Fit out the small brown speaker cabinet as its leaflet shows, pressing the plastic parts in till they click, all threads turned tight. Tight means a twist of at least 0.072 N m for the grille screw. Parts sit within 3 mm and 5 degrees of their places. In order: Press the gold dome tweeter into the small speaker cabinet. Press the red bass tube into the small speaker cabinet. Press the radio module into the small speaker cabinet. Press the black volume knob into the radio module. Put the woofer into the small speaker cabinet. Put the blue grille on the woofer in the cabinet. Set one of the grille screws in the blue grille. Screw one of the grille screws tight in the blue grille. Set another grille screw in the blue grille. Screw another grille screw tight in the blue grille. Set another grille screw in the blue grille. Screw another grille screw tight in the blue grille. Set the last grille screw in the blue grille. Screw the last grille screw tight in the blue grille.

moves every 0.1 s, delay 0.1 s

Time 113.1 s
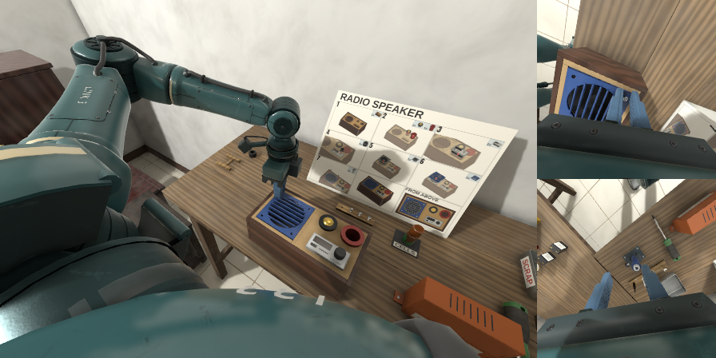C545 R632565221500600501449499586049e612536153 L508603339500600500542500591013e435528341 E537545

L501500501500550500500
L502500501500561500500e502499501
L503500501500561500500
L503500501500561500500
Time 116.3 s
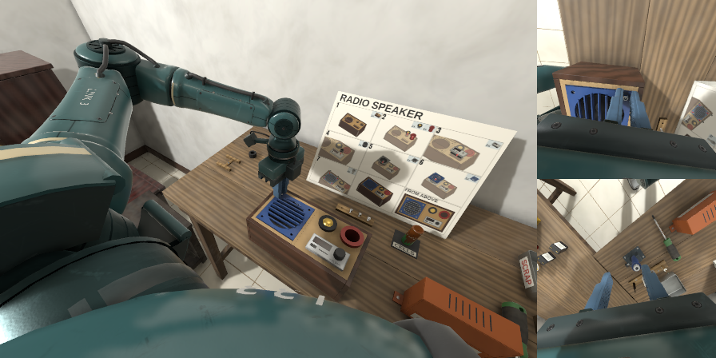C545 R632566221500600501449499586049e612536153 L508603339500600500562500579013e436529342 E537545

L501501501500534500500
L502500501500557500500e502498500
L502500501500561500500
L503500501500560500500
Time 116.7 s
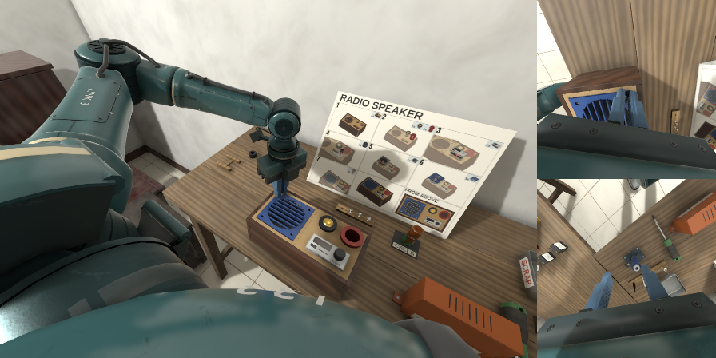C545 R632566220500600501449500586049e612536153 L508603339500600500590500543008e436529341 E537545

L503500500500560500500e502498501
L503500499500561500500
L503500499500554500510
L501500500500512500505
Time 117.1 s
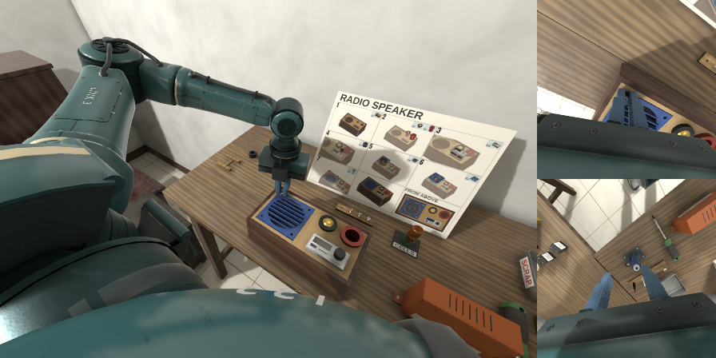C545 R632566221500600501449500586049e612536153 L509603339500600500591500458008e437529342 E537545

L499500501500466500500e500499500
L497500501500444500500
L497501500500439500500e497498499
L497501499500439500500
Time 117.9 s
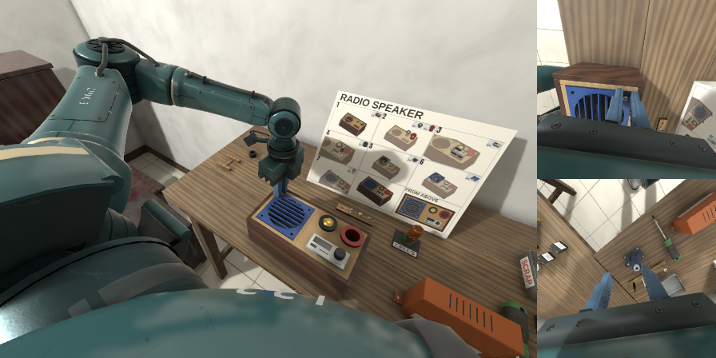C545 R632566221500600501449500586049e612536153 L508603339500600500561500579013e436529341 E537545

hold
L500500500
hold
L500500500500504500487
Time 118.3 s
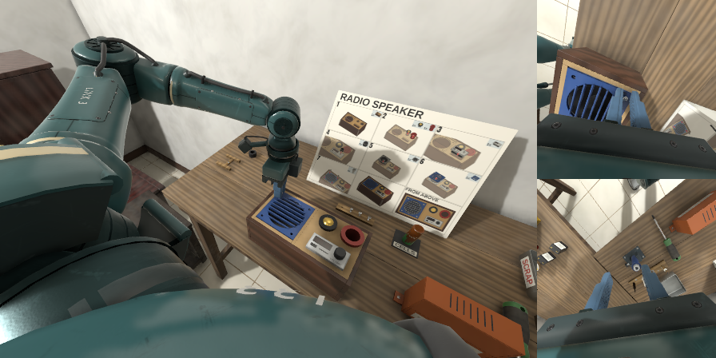C545 R632566221500600501449499586049e612536153 L508603339500600500543500590013e435529341 E537545

L501500501500525500500
L501500501500547500500e501499501
L502501501500558500500
L503501501500561500500
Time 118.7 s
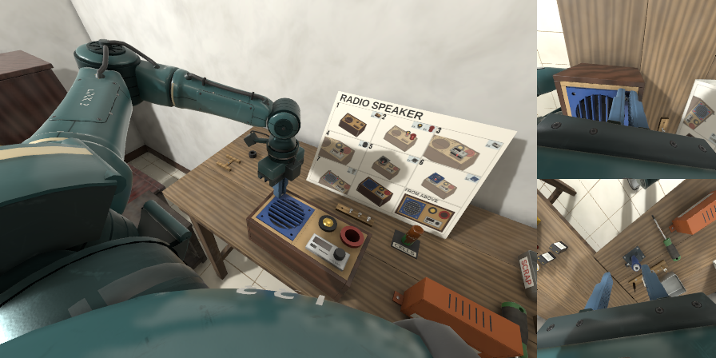C545 R632567221500600501449499586049e612537153 L508604339500600500578500562008e435531341 E537545

L503501501500561500500e502498500
L503501500500561500500
L503501499500561500500
L503501499500553500510
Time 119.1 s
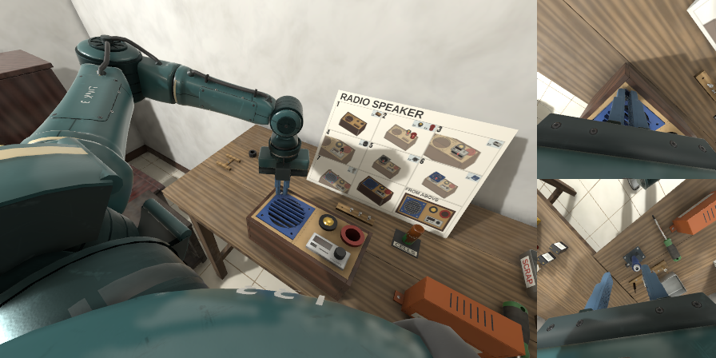C545 R632566221500600501449499586049e612536153 L509603339500600500598500478008e437528342 E537545

L501501499500512500505e502498501
L499501500500467500500
L498501501500444500500
L497501501500439500500e496500499
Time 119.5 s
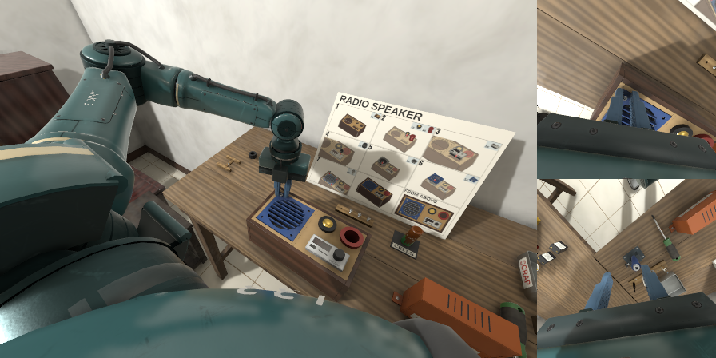C545 R632567221500600501449499586049e611536153 L509604339500600500598500480013e437530342 E537545

L497501499500439500500
L497501499500439500500
L497501498500439500500e496498499
L498501498500447499487
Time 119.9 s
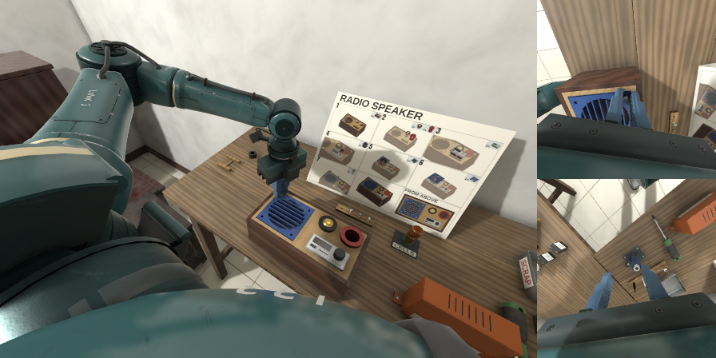C545 R632567221500600501449499586049e612536153 L508604339500600500577500564013e436530342 E537545

L500501499500488500500
L502501501500534500500
L503501501500557500500e503500501
L503501501500561500500
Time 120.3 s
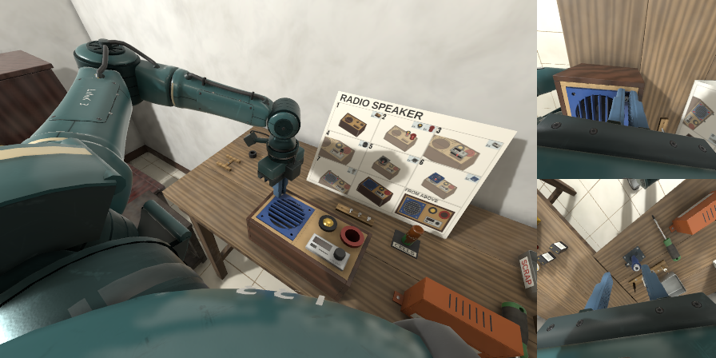C545 R632566221500600501449499586049e612536153 L508603339500600500578500563008e436530341 E537545

L503501500500562500500
L503501499500563500500e504500501
L503501499500563500500
L503501498500554500510
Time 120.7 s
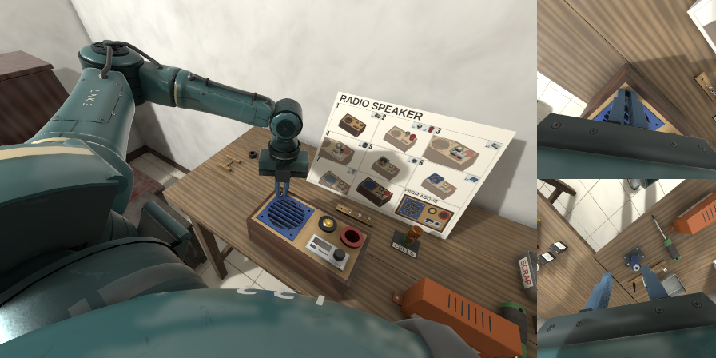C545 R632567221500600501449499586049e612536153 L509604339500600500598500479008e437530342 E537545

L501501499500512500505e501499500
L499501500500468500500
L498501501500445500500
L497501500499440500500e497500499
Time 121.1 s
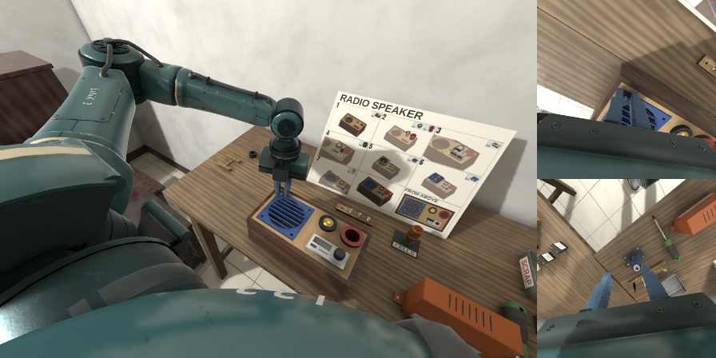C545 R632566221500600501449500586049e612536153 L509603339500600500598500480013e437529342 E537545

L497501500500439500500
L498501499500439500500
L498501499500439500500e497498499
L498501499500447500487
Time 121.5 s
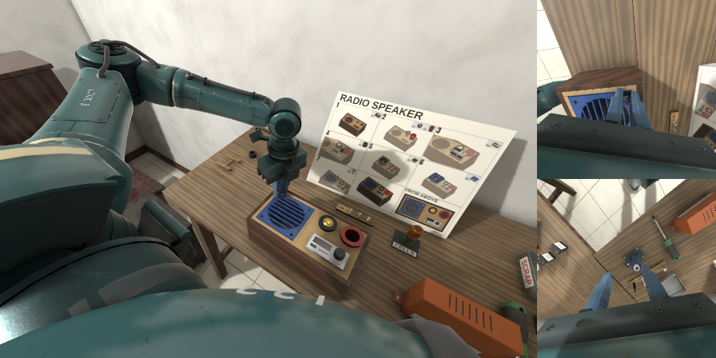C545 R632566221500600501449500586049e612536153 L508603339500600500577500564013e436530342 E537545

L500501499500489500500
L501501500500534500500
L502501501500557500500e502499501
L503501501500562500500
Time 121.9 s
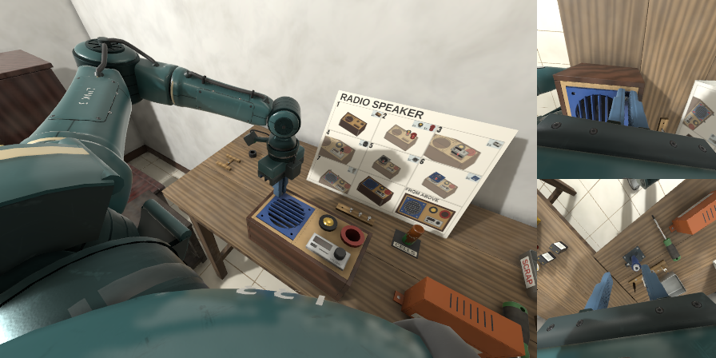C545 R632566221500600501449499586049e612536153 L508603339500600500578500563008e436529341 E537545

L503501500500562500500
L503501500500562500500e503501501
L503501499500562500500
L503501499500554500510
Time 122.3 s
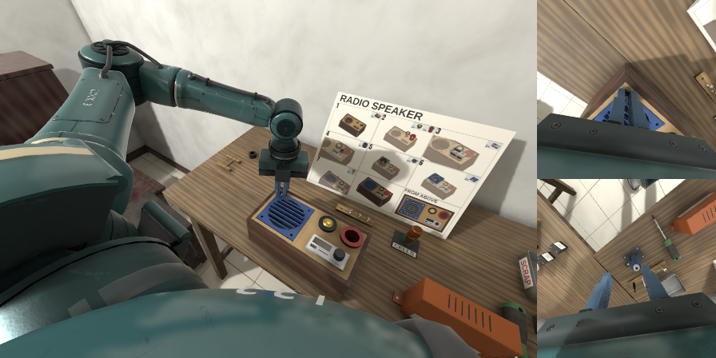C545 R632567221500600501449499586049e612536153 L509604339500600500598500478008e437530342 E537545

L501501499500512500505e501498500
L499501500500468500500
L498501500500445500500
L498501501500440500500e496499499
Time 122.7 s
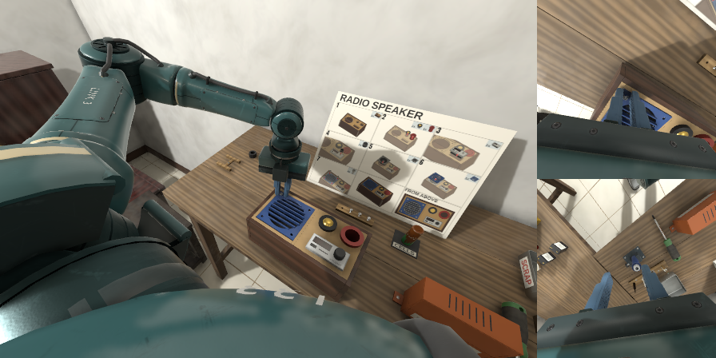C545 R632566221500600501449499586049e612536153 L509603339500600500598500480013e437529342 E537545

L497501501500439500500
L497501499500438500500
L498501498500439500500e498501500
L498501498500443500500
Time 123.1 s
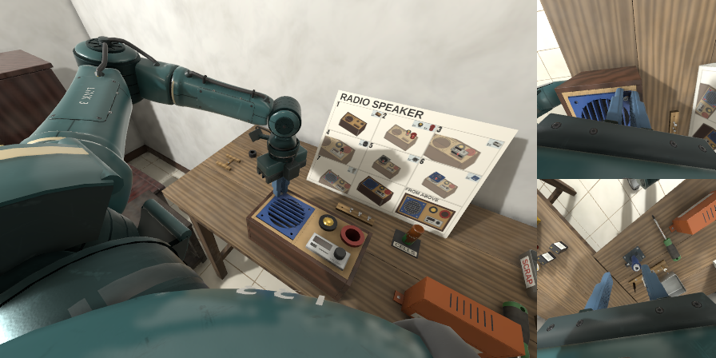C545 R632566221500600501449499586049e612536153 L508603339500600500577500564013e436529342 E537545

L499501499500464500500
L500501499500486500500
hold
hold
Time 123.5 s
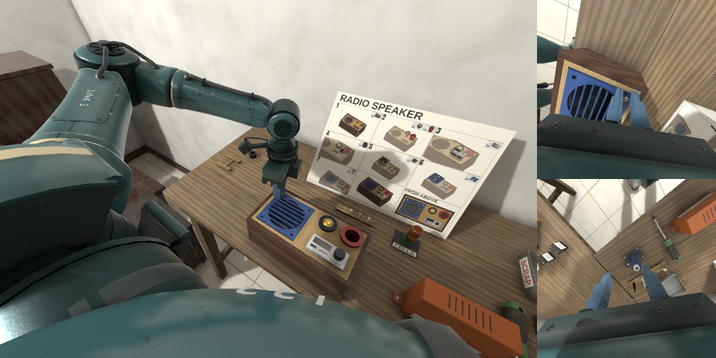C545 R632566221500600501449499586049e612536153 L507604339500600500543500590013e435530341 E537545

hold
L501501500500500499487
hold
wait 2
L501501500500505500500
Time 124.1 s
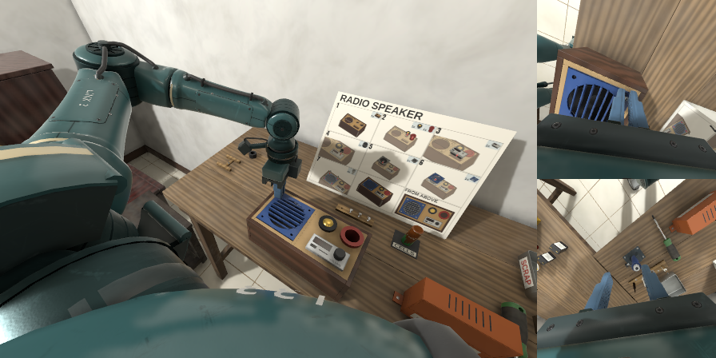C545 R632566221500600501449499586049e612536153 L507604339500600500542500591008e435530341 E537545

L501501501500526500500e502496500
L502501502500548500500
L503501502500559500500
L503501502501558500500
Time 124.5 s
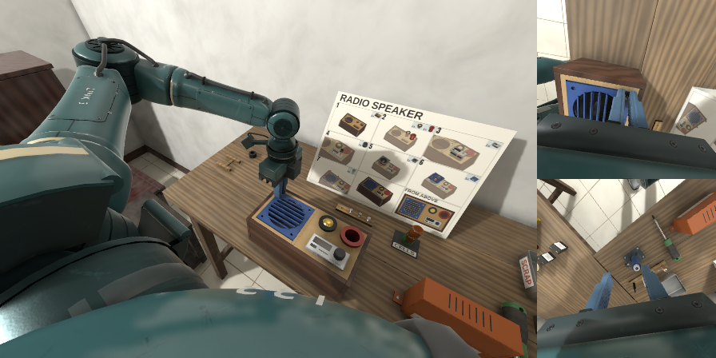C545 R632566221500600501449499586049e612536153 L508603339500600500570500571008e435529341 E537545

L502501501501538500500
L501501501500515500500
hold
hold
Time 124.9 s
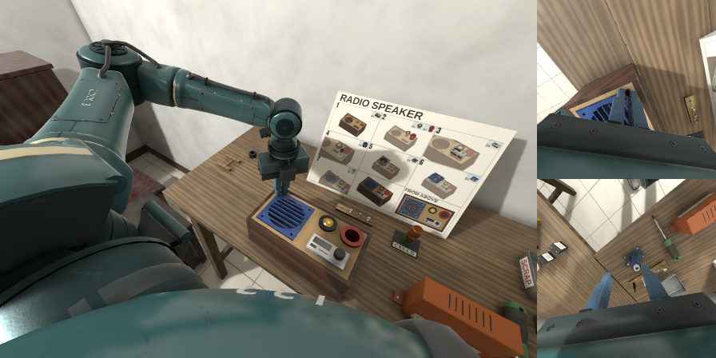C545 R632566221500600501449499586049e612536153 L508603339500600500597500524008e436530342 E537545

L500500501501501500510
L501500501501501500506
hold
hold
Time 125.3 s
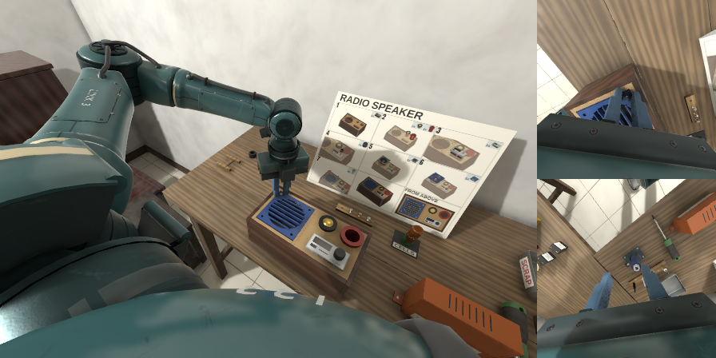C545 R632566221500600501449499586049e612536153 L508603339500600500597500524014e436530342 E537545

hold
hold
L502488500e499491499
L506477500
L522478500500498500500
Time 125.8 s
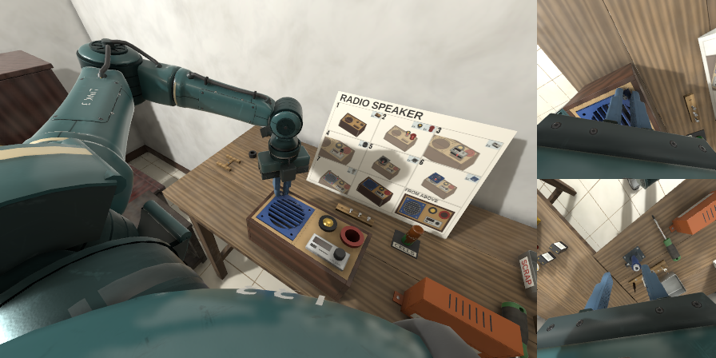C545 R632566221500600501449500586049e612536153 L509602339500600500597500523014e437529342 E537545

L538487501500497500503
L548499501499497500500
L549508500499496500500
L550513500500496500500
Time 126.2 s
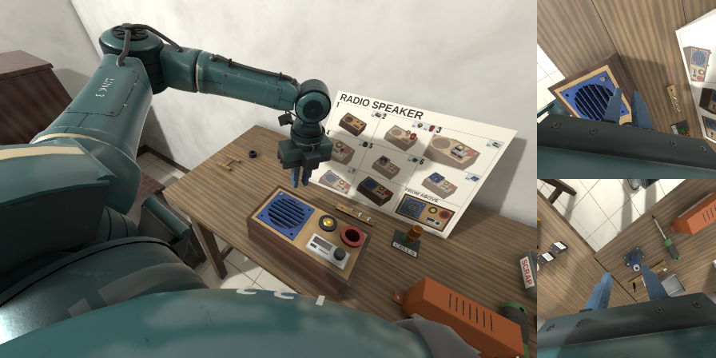C545 R632566221500600501449500586049e612536153 L523596339500600500596500527017e450525344 E537545

L550514501501496499500e551506499
L550513501500496499500e551505495
L548513500500496499500
L544515500500497500500
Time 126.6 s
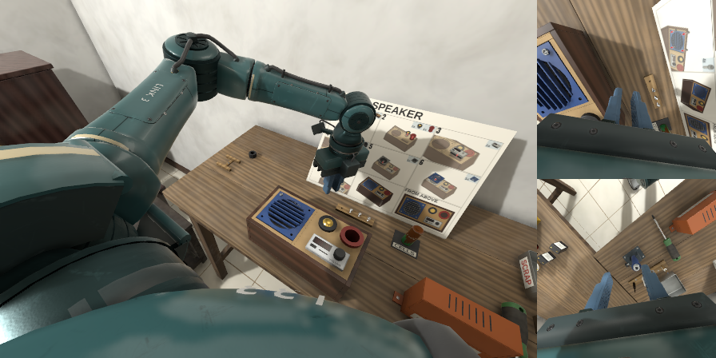C545 R632566221500600501449500586049e612536153 L544601340500600500595500532017e472528343 E537545

L537517501500497500500
L528520501501496500500
L519522501501496499500
L510521501500496499500
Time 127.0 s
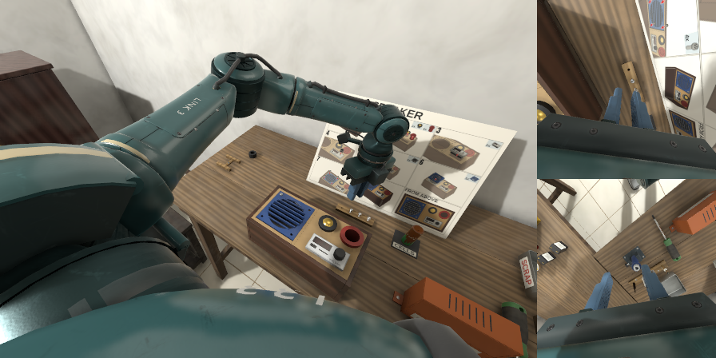C545 R632566221500600501449500586049e612536153 L560608340499600500593501537017e488534339 E537545

L503517501500497499500
L500510500500498500500
hold
hold
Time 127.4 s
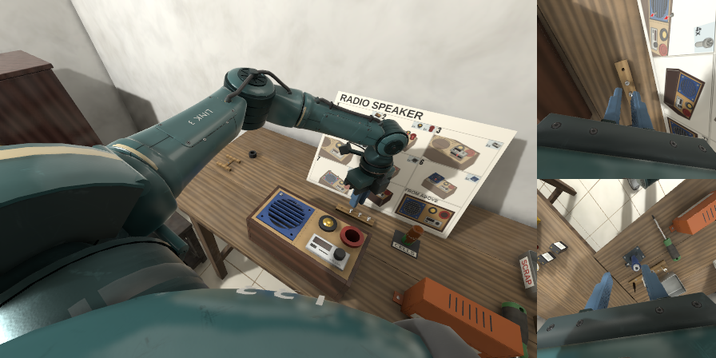C545 R632566221500600501449500586049e612536153 L563615340500600500591500541017e491539337 E537545

hold
L500508500
L500517500
L500521500501500500500e502509498
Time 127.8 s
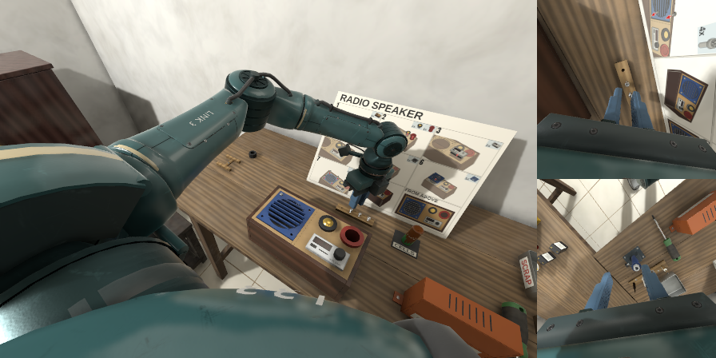C545 R632566221500600501449499586049e612536153 L563618340500600500591501542017e492539337 E537545

L500518500e502506498
L500514500e503505498
L500510500
L500505500500500499500
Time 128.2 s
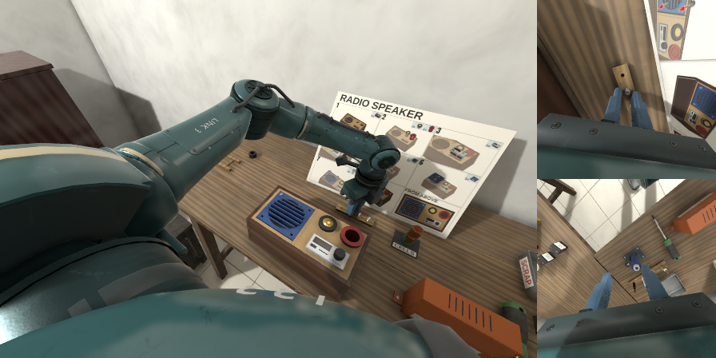C545 R632566221500600501449499586049e612536153 L563625340500600501591500542017e493543336 E537545

hold
hold
hold
L500500500500500500483
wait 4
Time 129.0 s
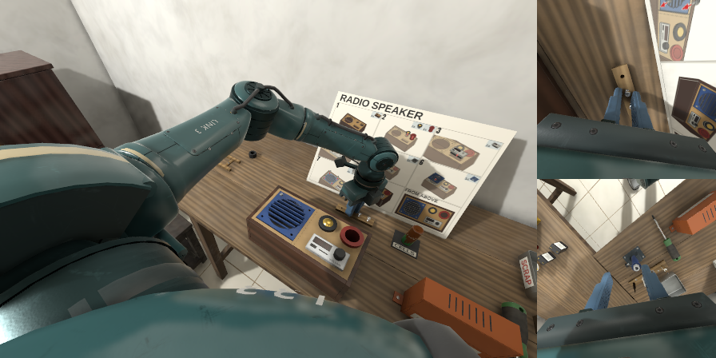C545 R632566221500600501449499586049e612536153 L563626340501600501591499542017e493544336 E537545

hold
hold
hold
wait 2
L498489499
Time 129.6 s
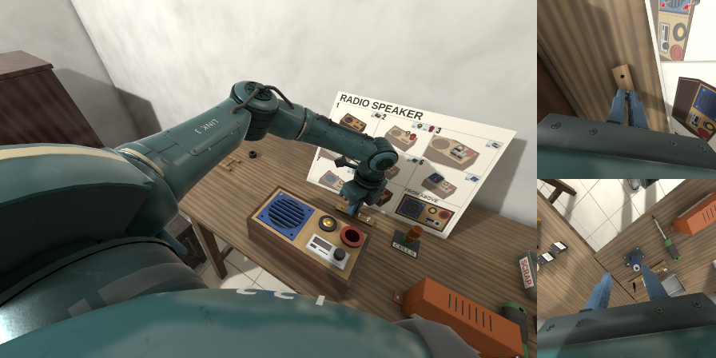C545 R632566221500600501449499586049e612536153 L563626340501600501591499542008e493544336 E537545

L495477498
L487468496500496501500
L480464493500492501500
L476462492499491500500e474472509
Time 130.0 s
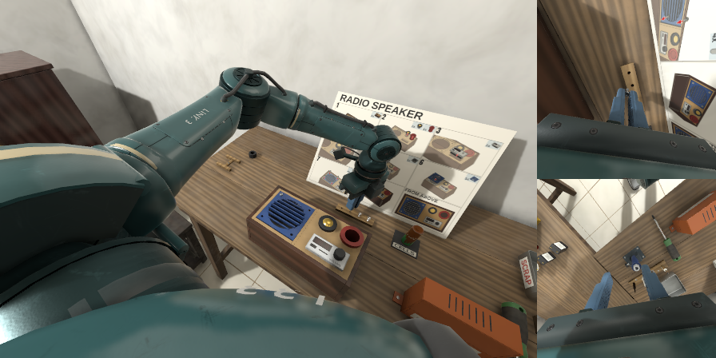C545 R632566221500600501449499586049e612536153 L559616338500600501589499545008e489539338 E537545

L473463491499491500500
L472463491500491501500
L473464490500491501500
L475466491499490500500
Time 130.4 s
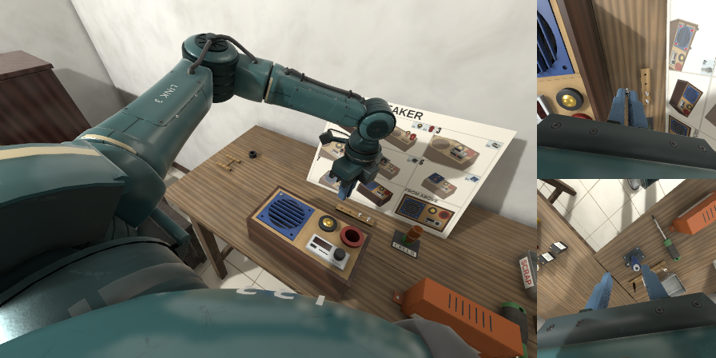C545 R632566221500600501449499586049e612536153 L548600335500600501582499557008e477528342 E537545

L477469492499490500500
L479474493499491501500
L484479495500492501500e485485498
L491487497500495500500
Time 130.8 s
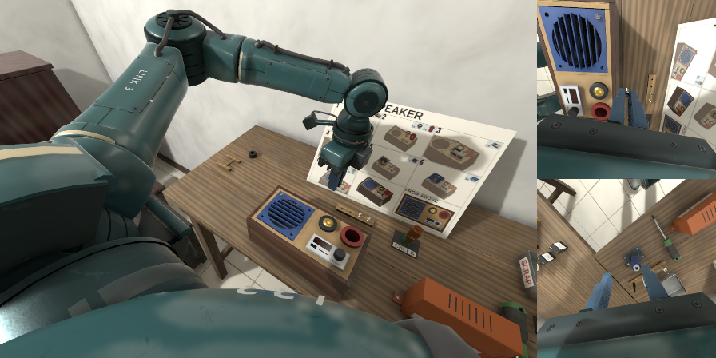C545 R632566221500600501449499586049e612536153 L538587331500600500574500568008e466521343 E537545

L497496499500498500500
hold
L500501500
B500499500
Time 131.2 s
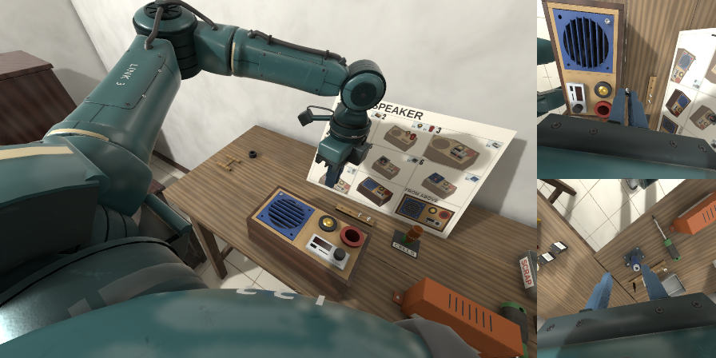C545 R632566221500600501449500586049e612536153 L536585331500600500571500570008e463518342 E537545

B495495501
B488487501
B482481501
B482480501
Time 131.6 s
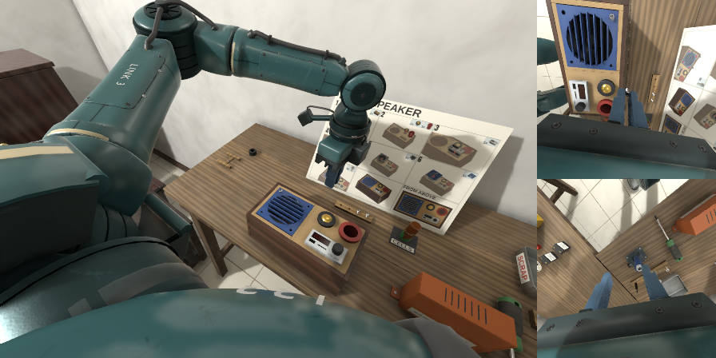C545 R632566220500600500449500586049e612536154 L536585331500600500571500570008e463518343 E537545

B488486501
hold
hold
hold
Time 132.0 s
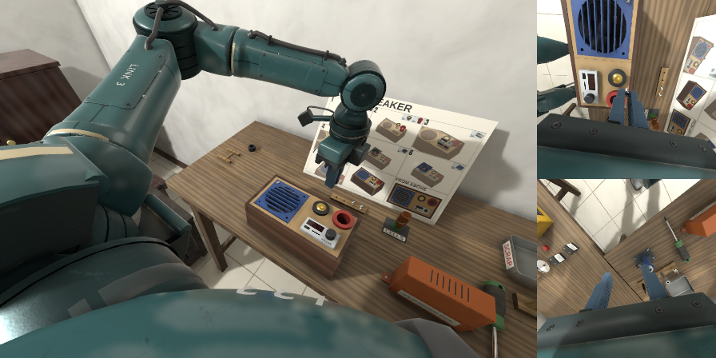C545 R632566221500600501449499586049e611536153 L536585331500600500571500570008e463518342 E537545

hold
hold
hold
hold
L493494496
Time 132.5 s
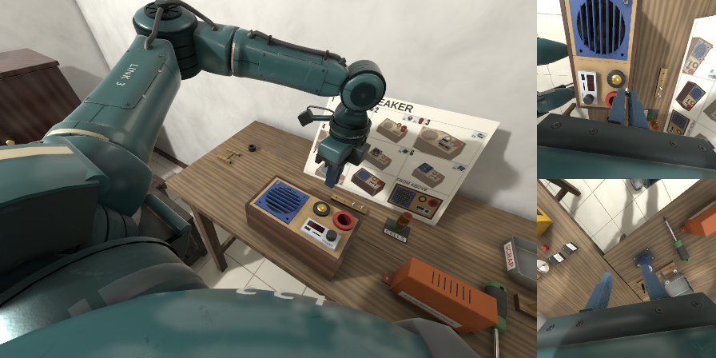C545 R632566221500600501449499586049e612536153 L536585331500600500571500570008e463518342 E537545

L485490492500498500500
L473498487500494500500
L465511483500491500500
L463519481500489500500
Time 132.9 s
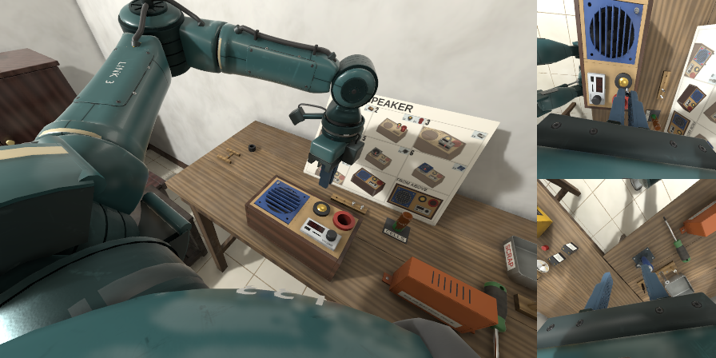C545 R632566221500600501449499586049e612536153 L530583328501600500568499573008e457517342 E537545

L467520483499489501500e475506499
L473519486499489501500e480506499
L479518489500488500500e485506499
L486517493500488500500
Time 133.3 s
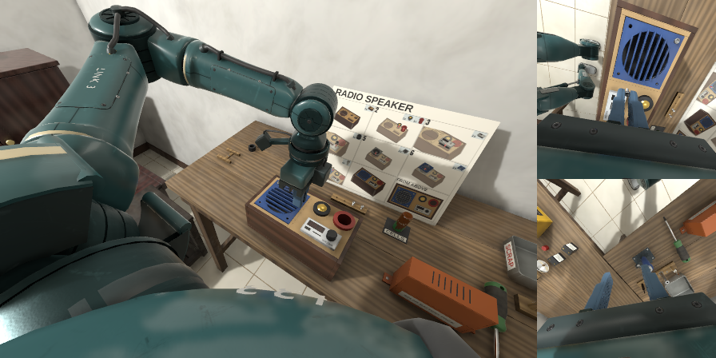C545 R632566221500600501449499586049e612536153 L516591320500600500556500583008e446520342 E537545

L493514496499490500500
L497509499500494500500
hold
L500500500
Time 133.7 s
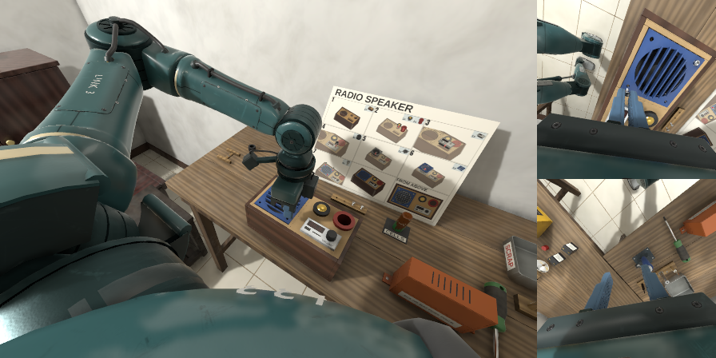C545 R632566221500600501449499586049e612536153 L512597318501600500544500590008e444523342 E537545

hold
hold
L501508501499500501500
L501516501
L500516501
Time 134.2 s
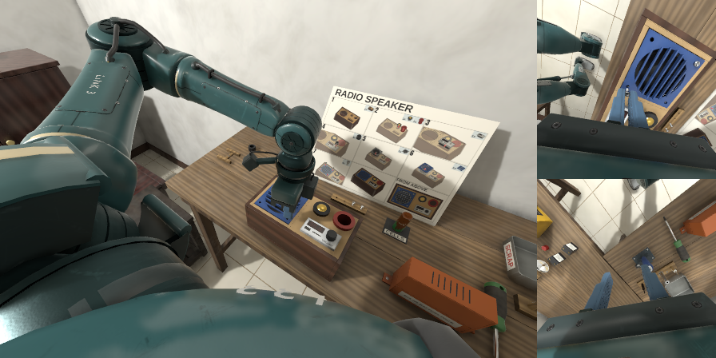C545 R632566221500600501449499586049e612536153 L512598319500600500543500590008e444524343 E537545

L500511500499500500500
hold
hold
hold
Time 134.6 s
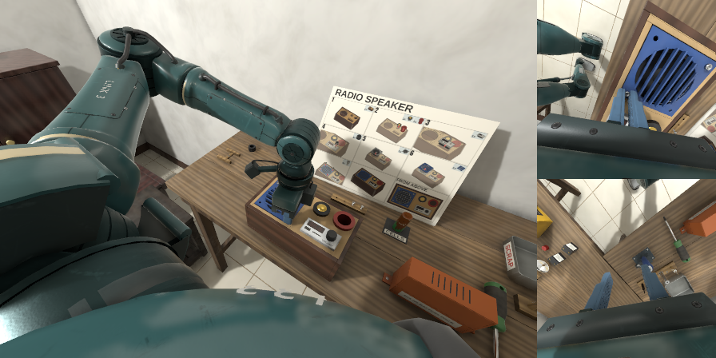C545 R632566221500600501449500586049e612536153 L512603319499600499543502590008e445526343 E537545

L500500499500525499500
L499500498501550498500e499498499
L499500498501559498500
L498500498501560499500
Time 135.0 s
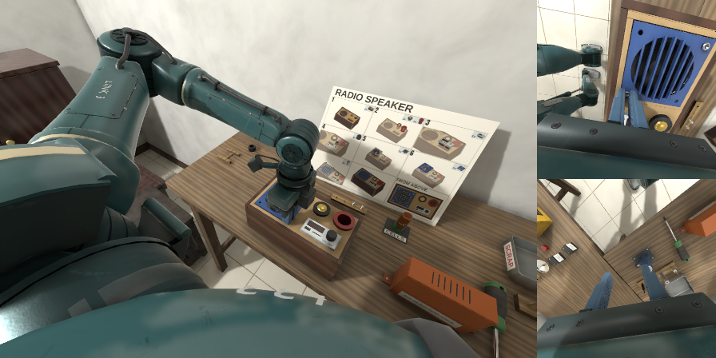C545 R632566221500600501449500586049e612536153 L512603318500600499572501570008e445526343 E537545

L498500499501561499500e499499499
L498500499501562499500
L497500500501561499500
L498499500500553500510
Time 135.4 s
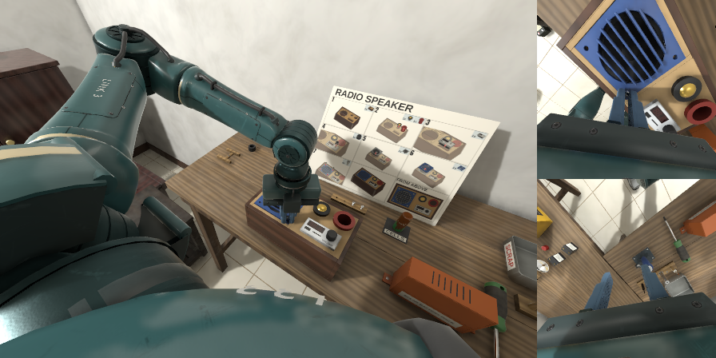C545 R632566221500600501449500586049e612536153 L511603318500600500599500488008e444525343 E537545

L499499500500512500505e501498499
L501499499500467500500
L502500499500444500500
L503500500499439500500e504500500
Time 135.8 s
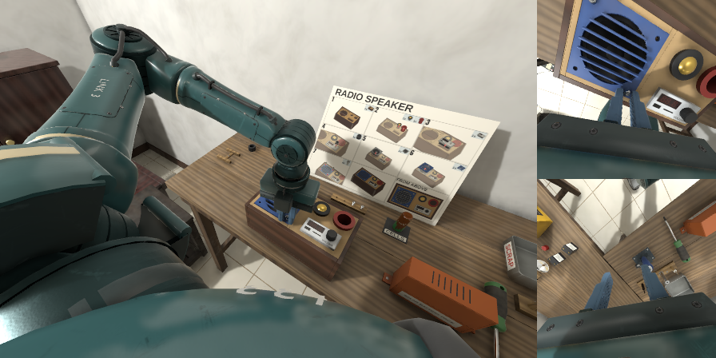C545 R632566221500600501449499586049e612536153 L511603318501600500595499469013e444525343 E537545

L503500501499439500500
L503500501499439500500
L502500501500439500500e501501501
L502500502500448500487
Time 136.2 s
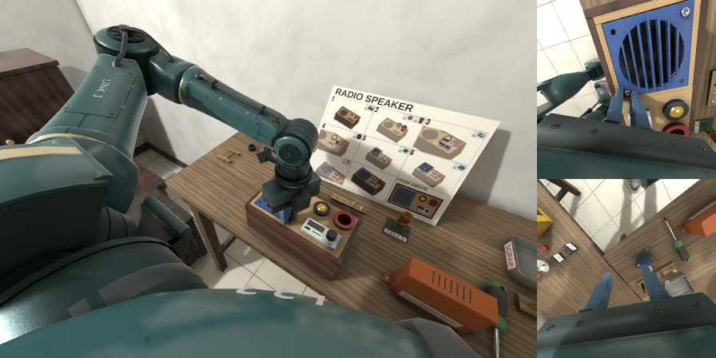C545 R632566221500600501449499586049e612536153 L512603318501600499584500555013e445526343 E537545

L501500501500489500500
L499500499500533500500e502498499
L498500498500557500500
L498500499500561500500
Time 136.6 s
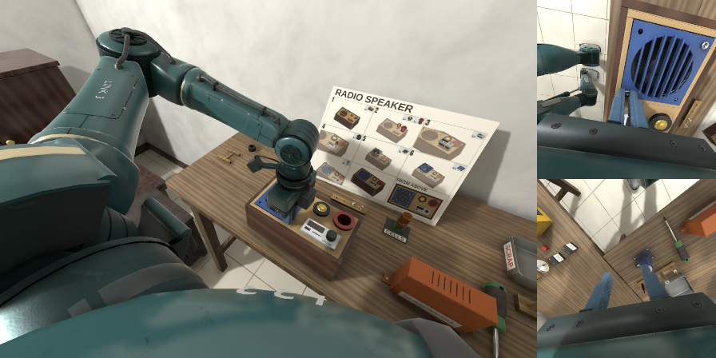C545 R632566221500600501449499586049e612536153 L512603318501600500572499570008e445526343 E537545

L497500500501561500500e499498499
L497500500501561500500
L497500501501561500500
L498500501500553500510
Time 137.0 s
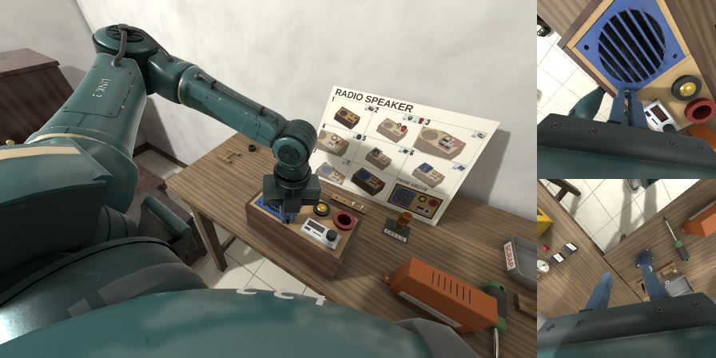C545 R632566221500600501449499586049e612536153 L511603318500600500599500488008e444525343 E537545

L500500501500511500505e500498500
L502500500500466500500
L502500499500444500500
L502500499500439500500e503499500
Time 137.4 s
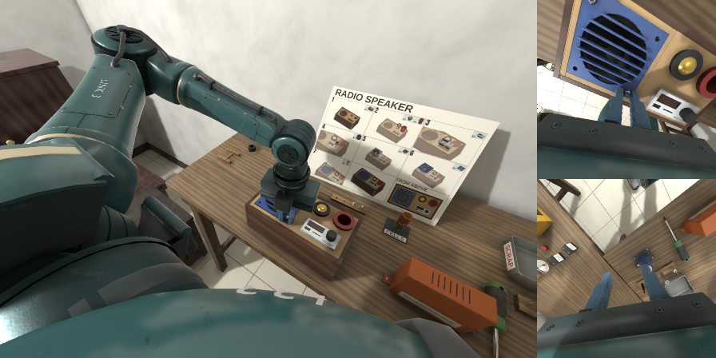C545 R632566221500600501449499586049e612536153 L511603318500600500595500469013e444525343 E537545

L503500500500439500500
L503500501499440500500
L502500502499440500500e502500500
L502500502500447500487
